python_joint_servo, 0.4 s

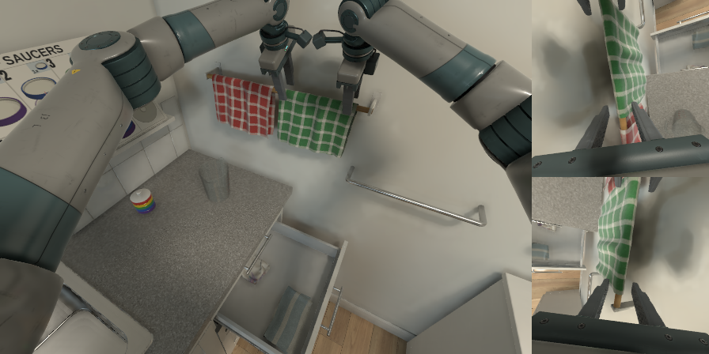R joints 93 15 -69 72 58 -103 -21, 809 -111 1377, 44 -16 -88, 83 -29 47, 49. L joints 102 15 -87 56 85 -75 -66, 874 78 1376, 45 -15 -88, -83 28 -47, 49. Torso joints 939. Base. Head 10 42. Camera 142 15 1671, 73 13 -67, 17 -99 0
right.servo_j([1.625, 0.257, -1.210, 1.265, 1.016, -1.795, -0.374])
right.gripper.move(0.049)
left.servo_j([1.772, 0.255, -1.521, 0.982, 1.476, -1.304, -1.150])
left.gripper.move(0.049)
torso.move(0.939)
base.move(0.000, 0.000, 0.000)
head.move(0.173, 0.734)

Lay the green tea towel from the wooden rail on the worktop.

right.servo_j([1.604, 0.258, -1.218, 1.251, 0.999, -1.765, -0.383])
left.servo_j([1.759, 0.238, -1.554, 0.951, 1.489, -1.264, -1.162])
head.move(0.171, 0.734)
